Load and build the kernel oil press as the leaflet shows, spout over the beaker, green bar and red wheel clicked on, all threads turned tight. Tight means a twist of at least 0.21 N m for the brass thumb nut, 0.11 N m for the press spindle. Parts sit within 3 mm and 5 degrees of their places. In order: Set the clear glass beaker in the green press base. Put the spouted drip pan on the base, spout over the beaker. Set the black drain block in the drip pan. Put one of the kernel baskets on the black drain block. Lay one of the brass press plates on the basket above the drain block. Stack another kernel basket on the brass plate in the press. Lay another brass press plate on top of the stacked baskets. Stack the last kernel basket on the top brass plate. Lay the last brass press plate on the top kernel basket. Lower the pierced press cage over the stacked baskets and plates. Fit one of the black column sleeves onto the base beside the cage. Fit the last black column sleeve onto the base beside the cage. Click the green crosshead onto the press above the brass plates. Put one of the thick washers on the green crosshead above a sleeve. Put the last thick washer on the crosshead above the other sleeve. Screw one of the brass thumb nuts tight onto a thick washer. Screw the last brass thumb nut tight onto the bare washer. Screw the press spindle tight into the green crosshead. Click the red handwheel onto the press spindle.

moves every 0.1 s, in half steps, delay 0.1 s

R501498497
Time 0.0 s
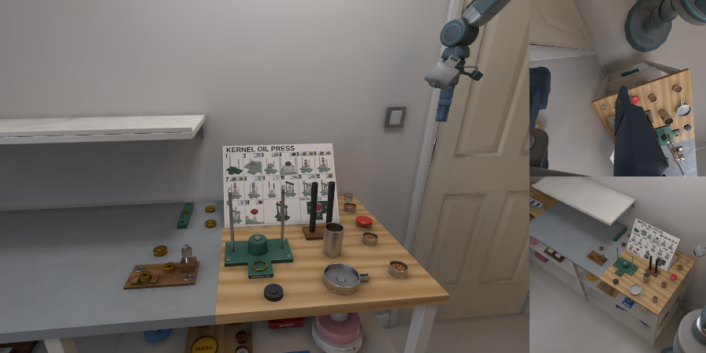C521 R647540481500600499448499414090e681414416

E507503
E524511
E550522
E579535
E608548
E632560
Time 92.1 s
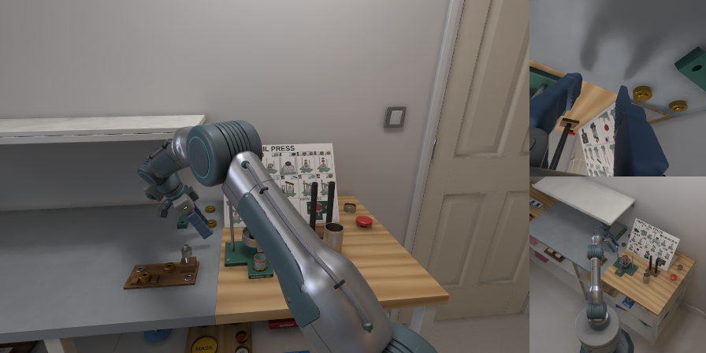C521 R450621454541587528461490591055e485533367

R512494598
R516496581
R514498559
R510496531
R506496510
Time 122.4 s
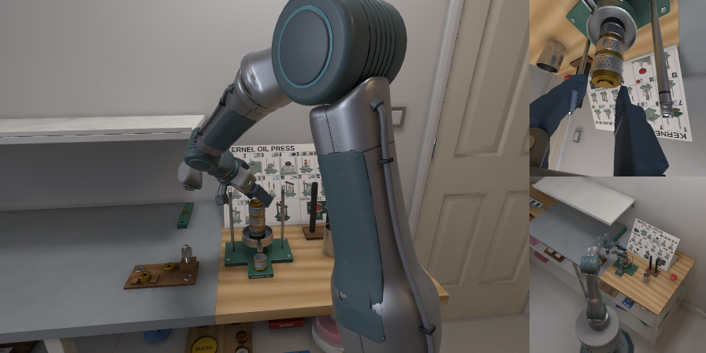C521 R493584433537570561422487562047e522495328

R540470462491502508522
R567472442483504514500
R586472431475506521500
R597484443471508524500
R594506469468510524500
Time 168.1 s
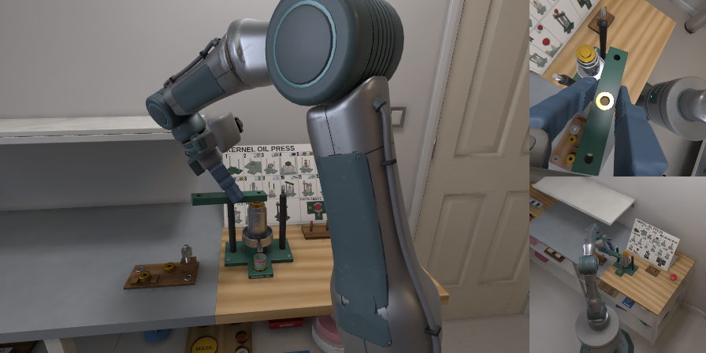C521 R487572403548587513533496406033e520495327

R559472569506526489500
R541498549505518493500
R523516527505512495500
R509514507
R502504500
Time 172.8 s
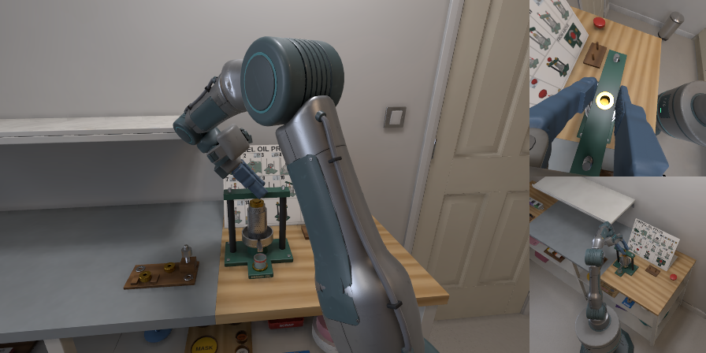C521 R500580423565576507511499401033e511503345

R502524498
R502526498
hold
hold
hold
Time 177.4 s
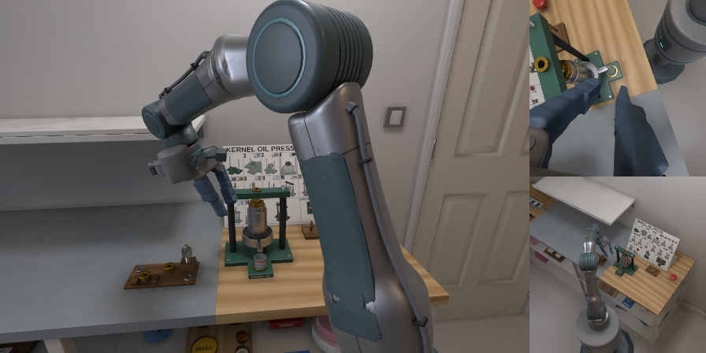C521 R475584398538592505450525417028e515497331

R434574472514560536500
R436578478512560535500
R436584488507558533500
R436586498503556533500
R438588511501554530500
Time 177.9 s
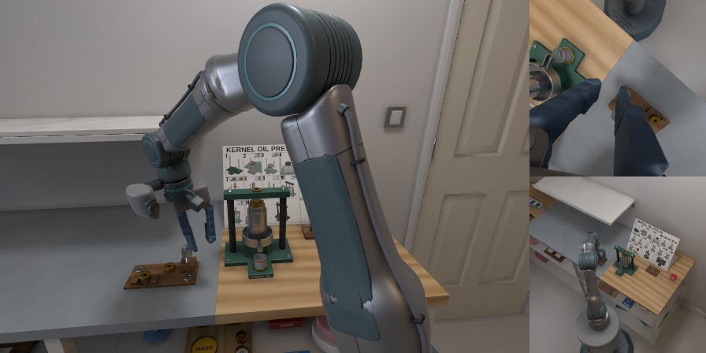C521 R458604392512599501410512458028e513498331

R444586517501548526500
R456570519500536520500
R470550517500524514500
R486524509500512510500
R497508503
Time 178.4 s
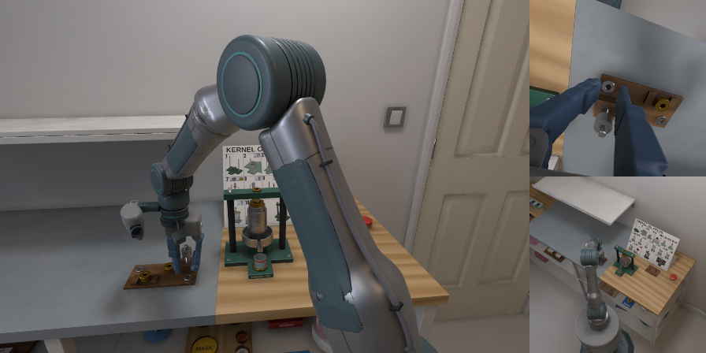C521 R446622396496600500401496490028e505504340

hold
hold
R504508495
R507518492
R507522492
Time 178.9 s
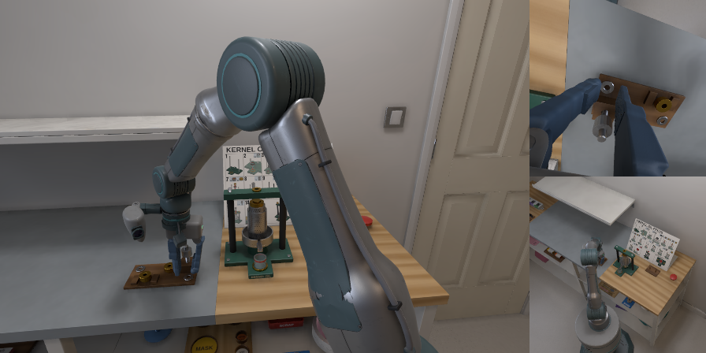C521 R446624396494600500401494491028e505504341

R503518497
R501518498
R501518498
R503510497
R503502499
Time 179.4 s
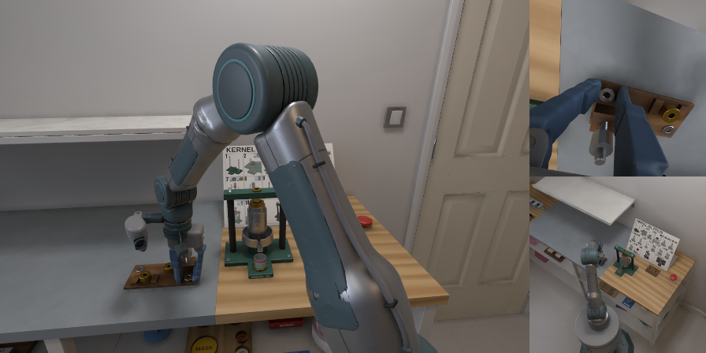C521 R446629395494600500401494491028e503505343

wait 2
R503498499
R504494500
R511494500
R518496499
R520496499
R520496499499498502500
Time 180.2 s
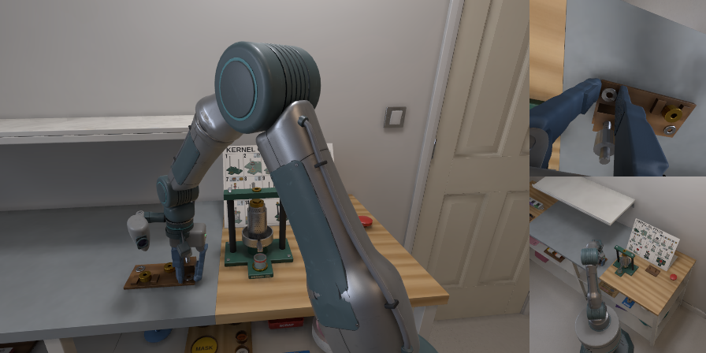C521 R448629396494600500401494491028e504505342

R512498498497498518500
R503498497497500536500
R501496498496500546500
R502498499495500545500
R501500502497500529500
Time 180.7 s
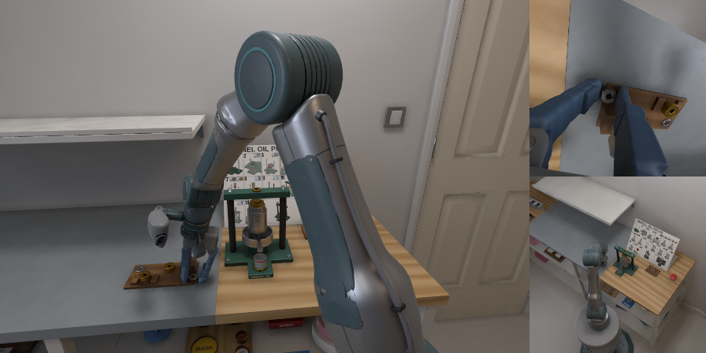C521 R450629395474596497404473490028e511502342

R500502500500500511493
hold
hold
hold
hold
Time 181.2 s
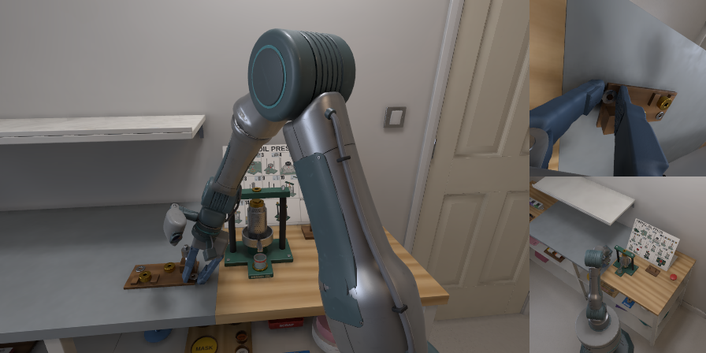C521 R450629396462592497408461491023e514502343

R499500498
R499496498
R501488497
R501482497
hold
R501492497
R501496497
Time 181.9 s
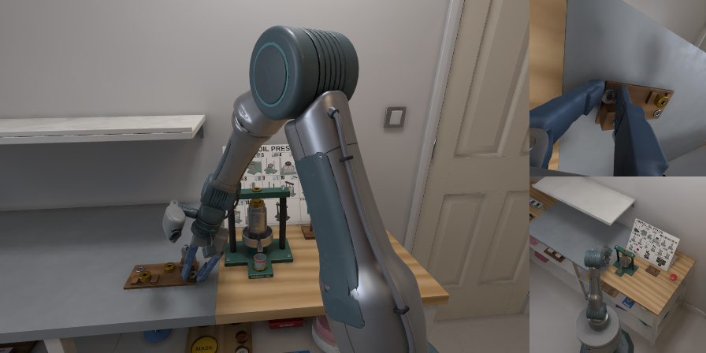C521 R450627396462592496408462491023e515501342

hold
R501496497
R502486499
R506472498
R518452498
R535438496
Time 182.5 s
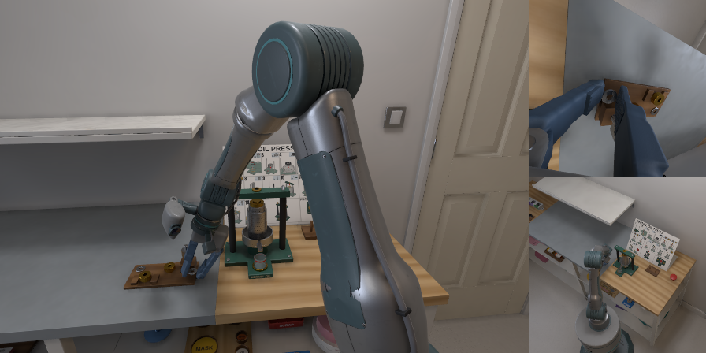C521 R451623396462592496408462491023e516500340

R559422500
R580412506
R591406517
R589406524
R587406531
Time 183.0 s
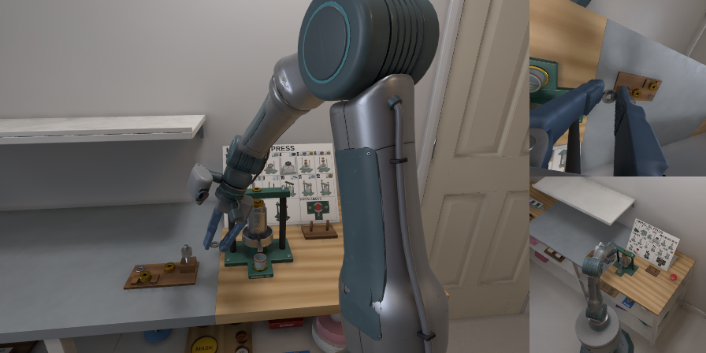C521 R468602398461592496408461491023e528494328

R587406535
R589408541
R588412545499498498500
R589418554
R584428560
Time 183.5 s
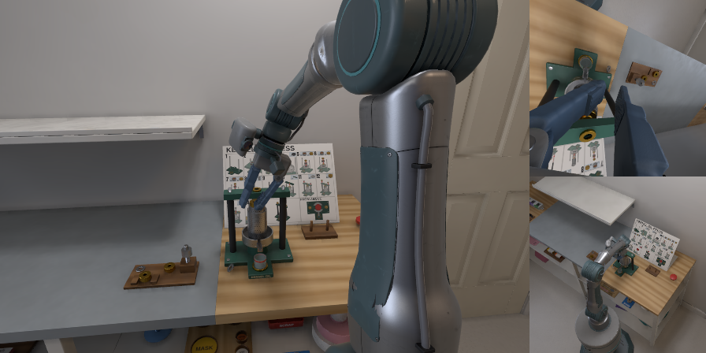C521 R490579409461592496409461490021e536493322

R556458540
hold
hold
R486512488499510496505
R470530480496522495500
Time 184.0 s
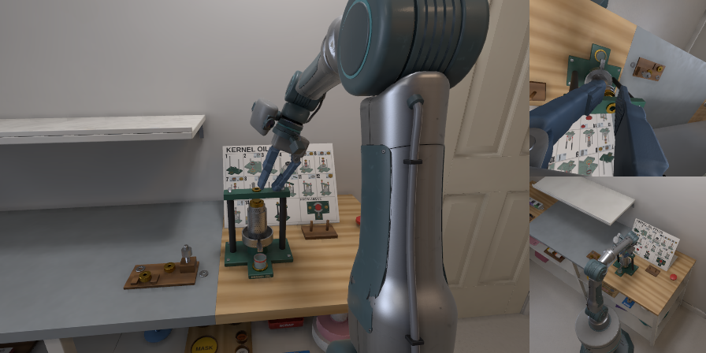C521 R499572415461592496408461491021e537493326

R452550473492538490500
R444562473490550487500
R443570478490558487500
R446572487490564487500
R449574495493568487500
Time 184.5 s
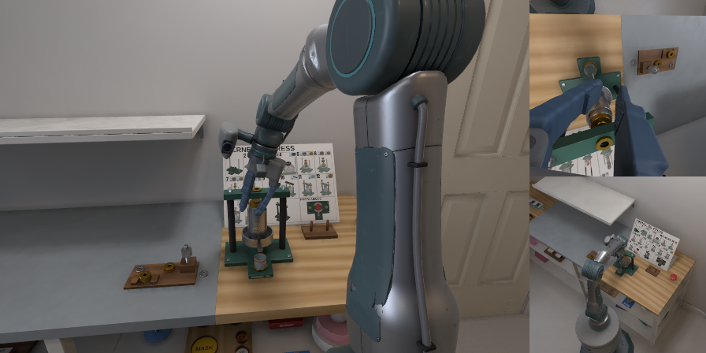C521 R487587410471596502409472531026e535493323

R451572497495570489500
R451572495497570490500
R451572495499570493500
R450572494502568494500
R448572494504568494500
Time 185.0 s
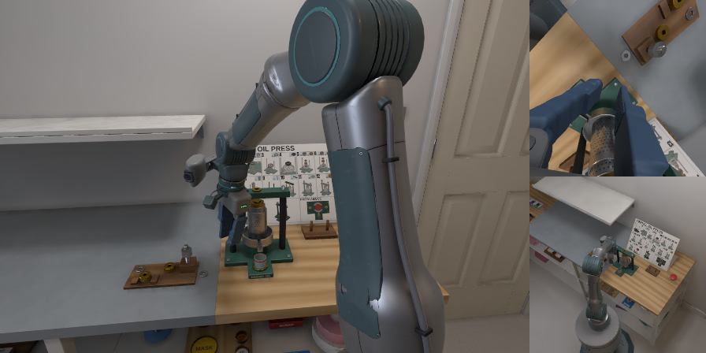C521 R473607409486598511443482580026e526495330

R447572495506564495500
R448570493506556498500
R458558494504542500500
R472540495504528500500
R486520497503514501500
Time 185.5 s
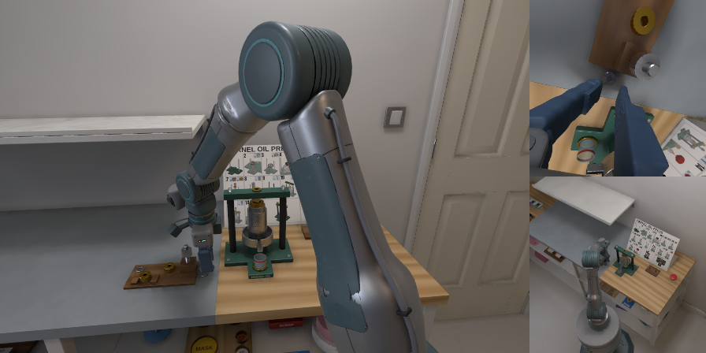C521 R461625407497598519485481597026e512501338

hold
hold
hold
R503508498
R505516497
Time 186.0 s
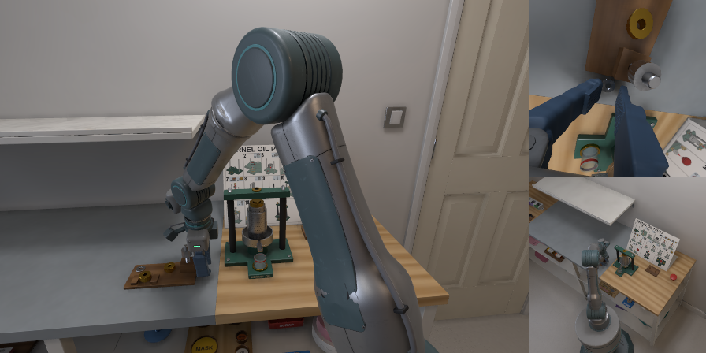C521 R459627407498598520489480597026e510502340

R505516497
R502506496
R502504496
R502504496500500500494
R502506496
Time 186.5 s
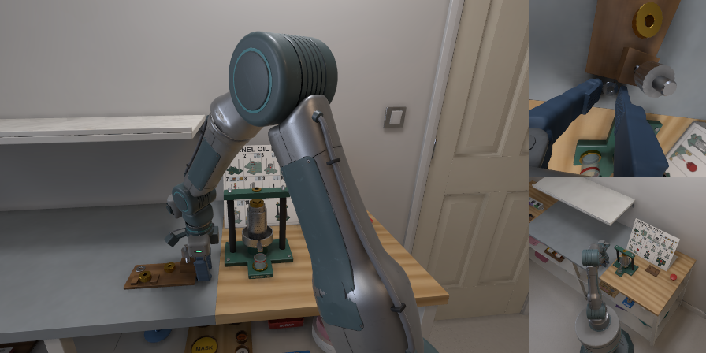C521 R460630407498598520489480597026e509503341

R502508496
hold
hold
R502500499
R503496501
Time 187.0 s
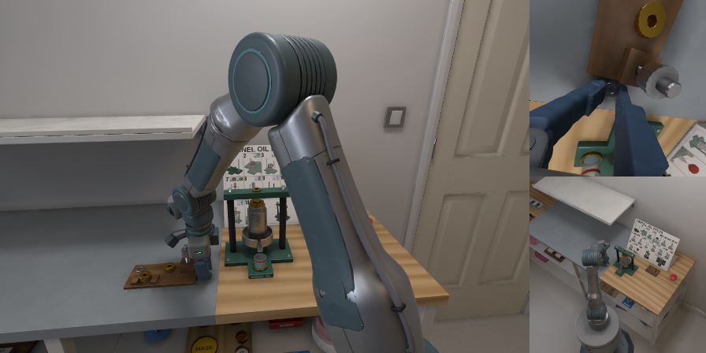C521 R460631406498598519489480597019e508503341

R502488499
R502484499
R503486498
hold
hold
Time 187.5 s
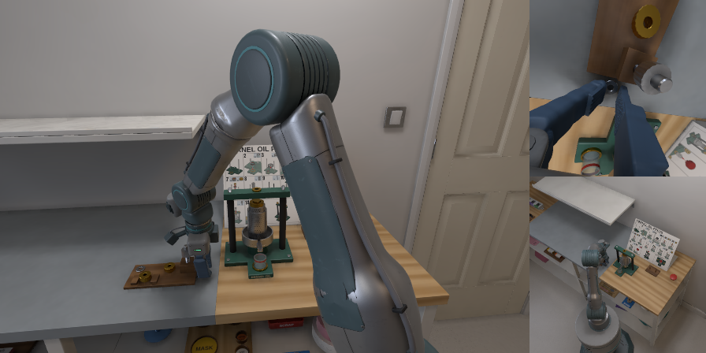C521 R460629407498598520489480597020e509502340

hold
R502496499500500500506
hold
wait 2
R502494499
R501486502
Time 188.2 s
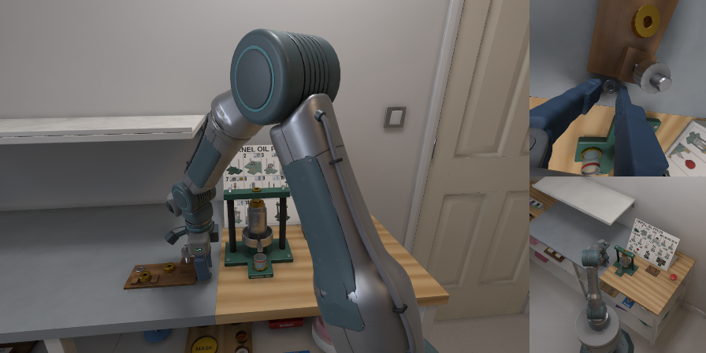C521 R460628407498598520489480597026e509502340

R501484502
R502488499
hold
hold
hold
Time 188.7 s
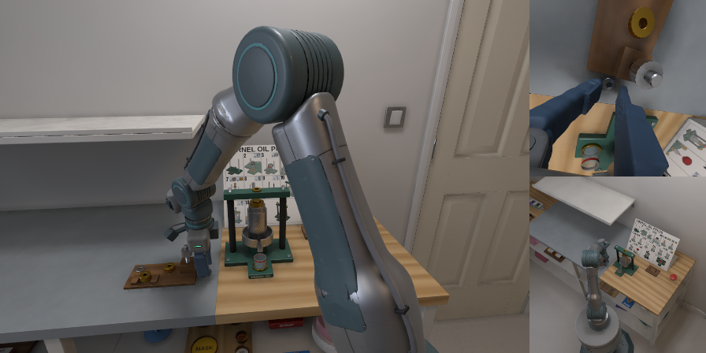C521 R460626407498598520489480597026e510502339

R502506499484500499503
R502514499471500496500
R501518502475500498500
R501514498
R503510495
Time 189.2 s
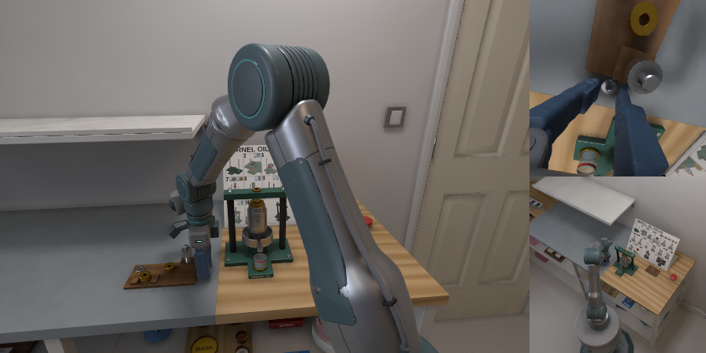C521 R460630407500600505489495599029e507505346

R502510496
hold
hold
R502498501
R503496499
R503494488
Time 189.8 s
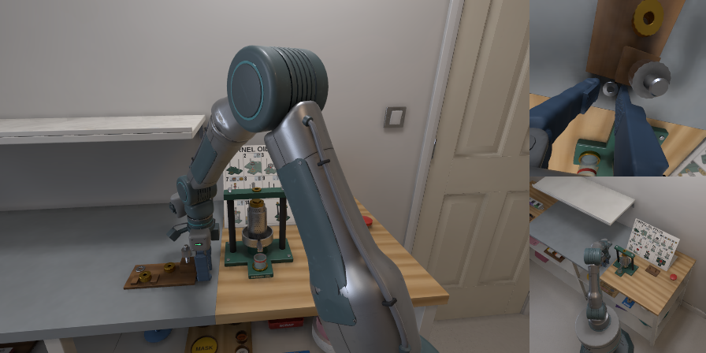C521 R460631407499600505489495599029e507506346

R504494476
R506496468
R505498465
R506498463
R505496460
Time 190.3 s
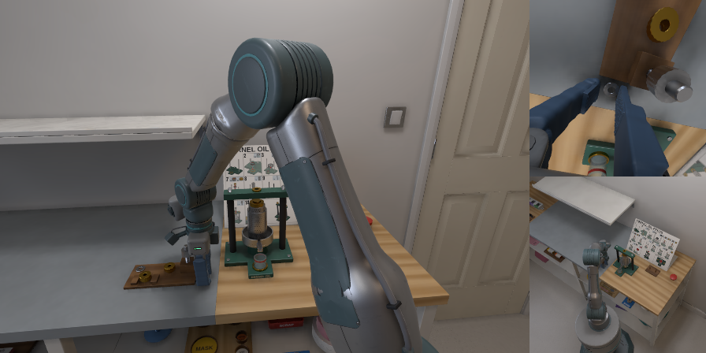C521 R460631401500600505489495599029e508504343

R506498459500498500500
R504498458500494500500
R505498458500488500500
R506498458498484499500
R506496460499482502500
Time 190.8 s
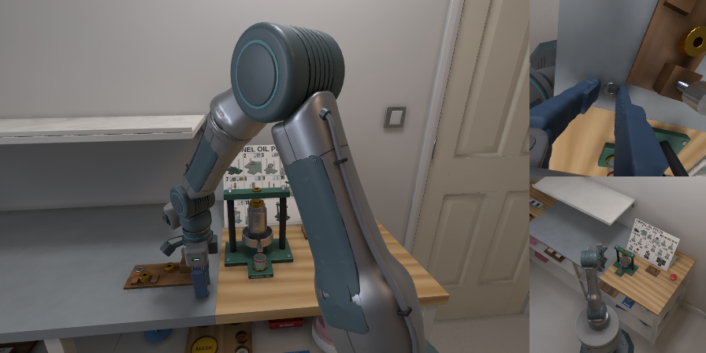C521 R461631391500600506485494599029e510501337

R506498460499482502500
R506498459500484500500
R506498463498486499500
R508498469
R509498474500496500500
